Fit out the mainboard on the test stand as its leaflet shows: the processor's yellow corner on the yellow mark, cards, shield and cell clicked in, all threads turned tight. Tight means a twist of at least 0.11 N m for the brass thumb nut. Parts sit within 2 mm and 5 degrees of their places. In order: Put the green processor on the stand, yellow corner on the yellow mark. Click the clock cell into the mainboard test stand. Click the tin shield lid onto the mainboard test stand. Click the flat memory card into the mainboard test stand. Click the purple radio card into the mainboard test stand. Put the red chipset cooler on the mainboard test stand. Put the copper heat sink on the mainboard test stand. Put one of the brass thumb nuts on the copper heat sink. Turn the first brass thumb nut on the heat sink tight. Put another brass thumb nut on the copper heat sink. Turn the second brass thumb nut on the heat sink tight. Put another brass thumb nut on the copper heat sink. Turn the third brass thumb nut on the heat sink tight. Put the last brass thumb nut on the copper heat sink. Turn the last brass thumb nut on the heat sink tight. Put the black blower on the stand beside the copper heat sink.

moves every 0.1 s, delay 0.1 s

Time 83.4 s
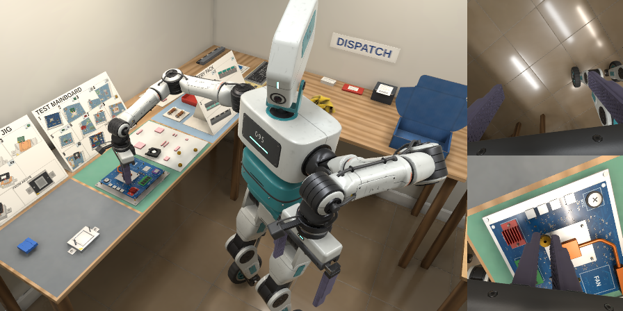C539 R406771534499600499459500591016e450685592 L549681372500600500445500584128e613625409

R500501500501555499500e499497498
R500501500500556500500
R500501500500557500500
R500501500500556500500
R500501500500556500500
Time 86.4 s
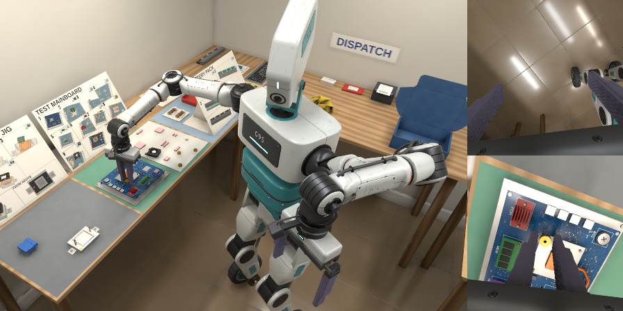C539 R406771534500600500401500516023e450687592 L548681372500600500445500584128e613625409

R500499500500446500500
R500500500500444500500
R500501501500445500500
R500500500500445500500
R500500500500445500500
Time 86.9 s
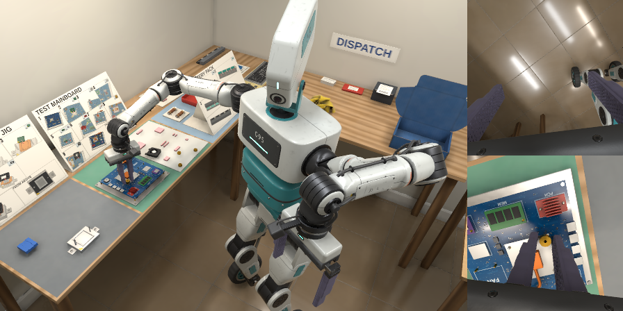C539 R406771534500600500436500423023e450686592 L548681372500600500445500584128e612625409

R500500500500445500500
R500500500500445500500
R500500500500445500500e499497499
R500500500500445500500
R500499500499445500500
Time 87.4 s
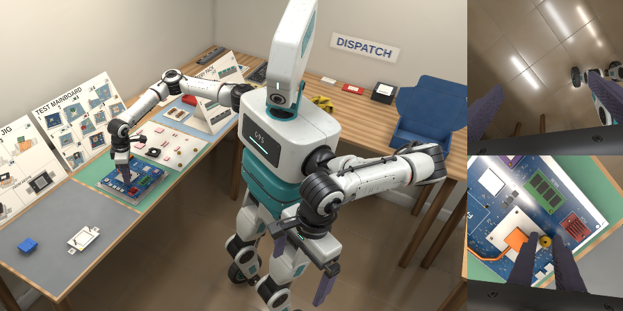C539 R406771534500600501536501407023e449685592 L548681372500600500445500584128e612625409

R500500500499445499500
R500500500500445500500
R500500500500444500500
R500500500500444500500e500497500
R500500500500445500500
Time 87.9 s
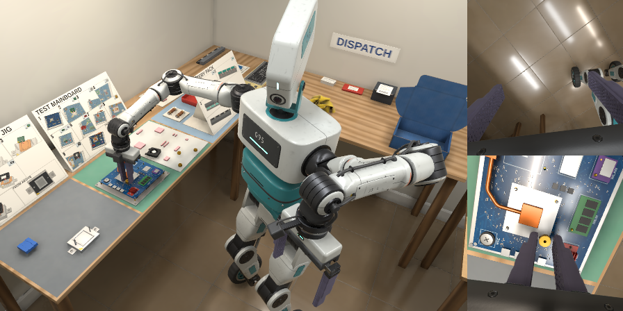C539 R406771534500600500599500486023e450685592 L548681372500600500445500584128e612625409

R500500499500445500500
R500501500500445500500
R500500500500445500500
R500500500500445500500
R500500500500445500500e499496499
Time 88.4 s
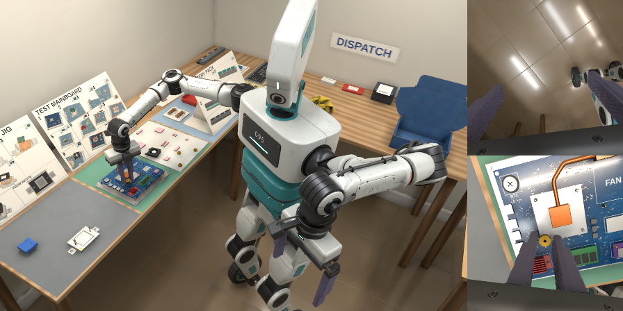C539 R406771533500600500561500579023e450686592 L548681372500600500445500584128e613625409

R499500500500445500500
R500499500500445500500
R501500501501445500500
R500501501501449500500
R500500499500468499500
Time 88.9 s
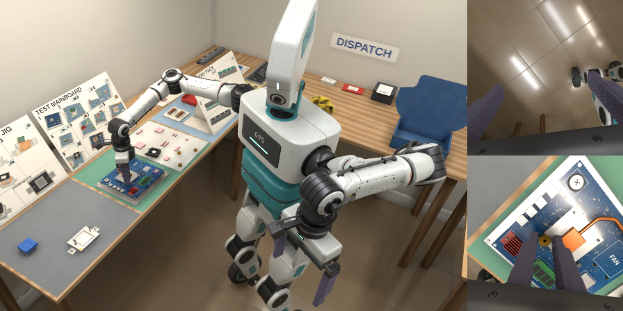C539 R406771534500600500463500593023e450685592 L548681372500600500445500584128e612625409

R500500499500489500500
R500500500
hold
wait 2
R500500500500500500477
hold
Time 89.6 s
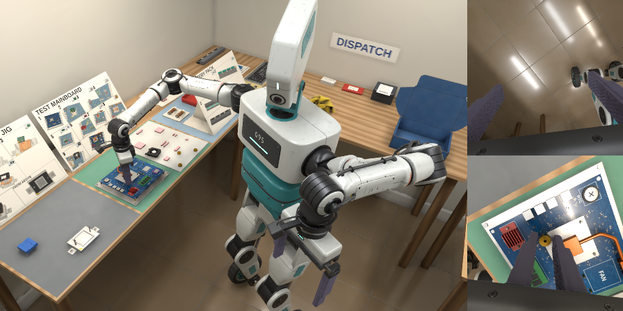C539 R406771534500600500454500589023e450685592 L548681372500600500445500584128e612625409

hold
hold
hold
hold
R500500500500513500500
R500500500500535500500
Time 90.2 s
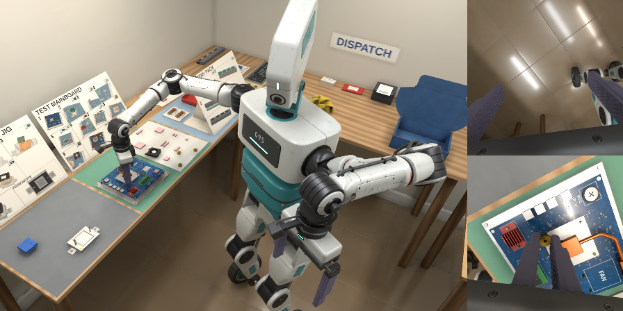C539 R406771534500600500457500590016e450685592 L548681372500600500445500584128e612625409

R500500500500550500500
R500500500500554500500e500497500
R500500500500555500500
R500500500500556500500
R500500500500555500500
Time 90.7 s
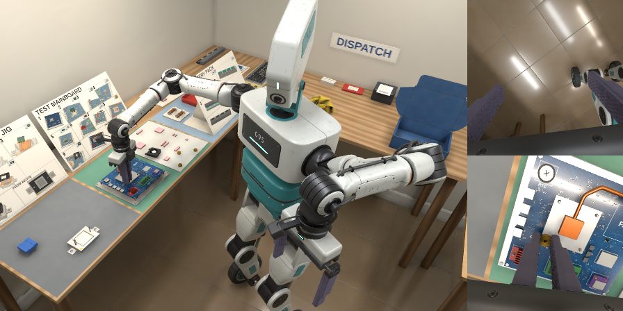C539 R406771533500600500549500587016e449685592 L548681372500600500445500584128e612625409

R500500500500555500500
R500500500500555500500
R500500501500555500500
R500500501500555500500e499497499
R500500501500555500500
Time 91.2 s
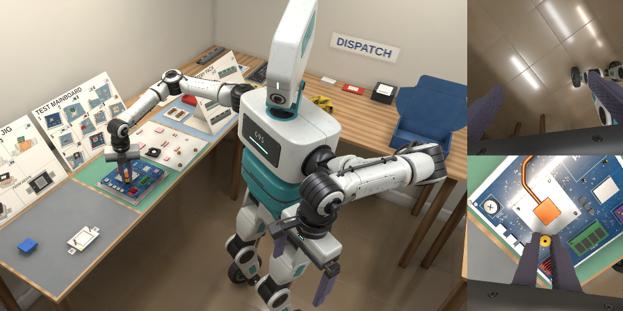C539 R406771533500600500600500500016e449685592 L548681372500600500445500584128e612625409

R500500501500556500500
R500500501500556500500
R500500501501555500500
R500500500501555500500
R500500500500555500500
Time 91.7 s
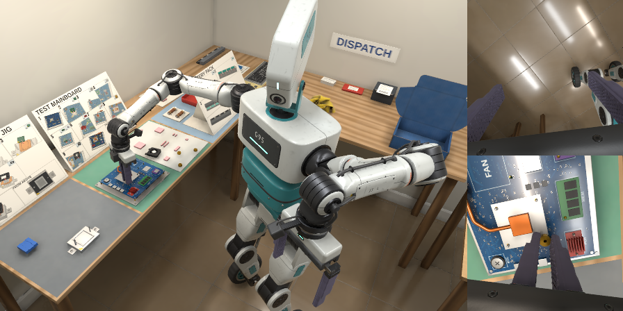C539 R406771533500600500549500413016e450686592 L548681372500600500445500584128e612625409

R501500500500555500500e500499500
R501500500500555500500
R501500500500555500500
R501500500500555500500
R501500500500555500500e499498499
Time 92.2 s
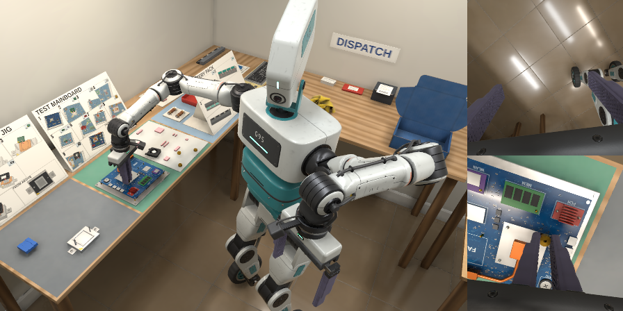C539 R406771534500600500458500409016e450686592 L548681372500600500445500584128e613625409

R501500500500555500500
R500500500500555499500
R500500500500555499500
R500500500500555500500
R500500500500543500510
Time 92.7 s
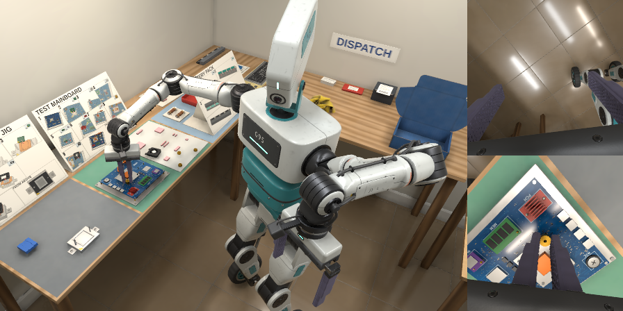C539 R406771534500600500400500502016e450686592 L548681372500600500445500584128e612625409

R500500500500521500507
hold
hold
hold
hold
R500500500500487500500
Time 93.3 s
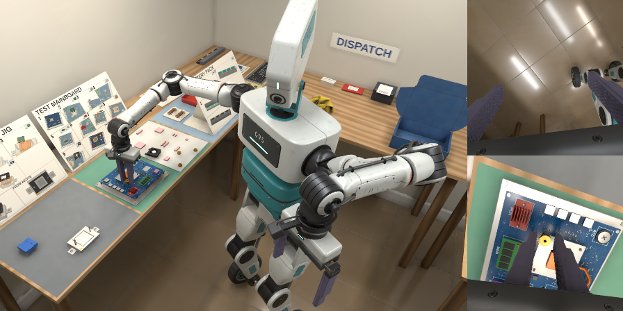C539 R406771534500600500405500531026e450687592 L548681372500600500445500584128e612625409

R500500500500465500500
R500500500500450500500e500497500
R500500500500445500500
R500499499500445500500
R500500500500445500500
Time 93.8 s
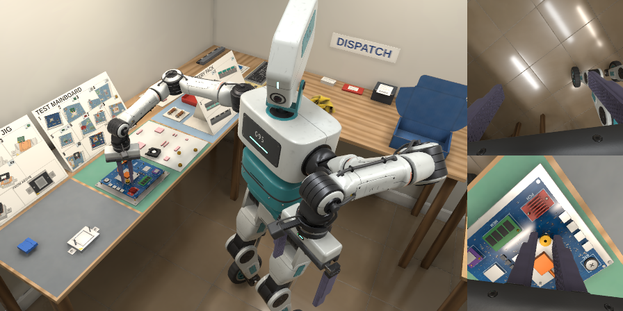C539 R406771534500600500410500455023e450686592 L548681372500600500445500584128e613625409

R500500500500445500500
R500500500500445500500
R500500500500445500500e499497499
R500500500500445500500
R500500500499444500500
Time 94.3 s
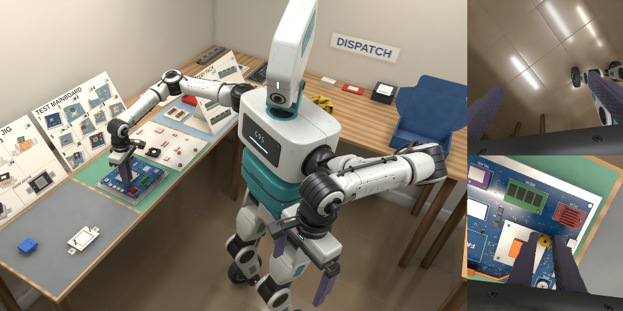C539 R406771534500600500484500401023e449686592 L548681372500600500445500584128e613625409

R500500501499444500500
R500500500500445500500
R500500499500445500500
R500500500500445500500e500497500
R499500501500445500500
